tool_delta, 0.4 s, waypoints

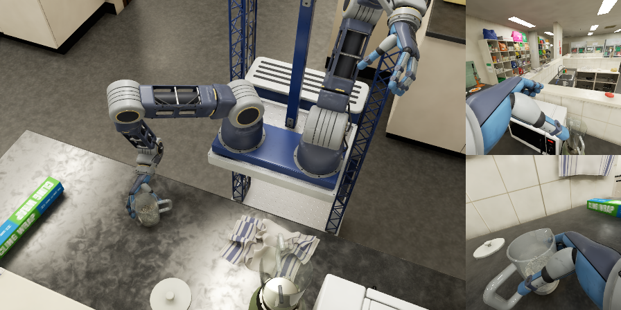R -303 1274 757, 46 47 -75, -85 0 -52, 81, tips 13 -10 103, 18 89 104, 3 90 105, -11 90 102. L 280 596 656, -64 62 -46, -40 25 88, 81, tips 13 10 103, 18 -89 104, 3 -89 105, -11 -90 102. Camera 2234, -1 79 61, 100 1 0

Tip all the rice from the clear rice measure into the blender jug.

R500500500500500500491t500510501i500490501m500491500r500491500 L500500500
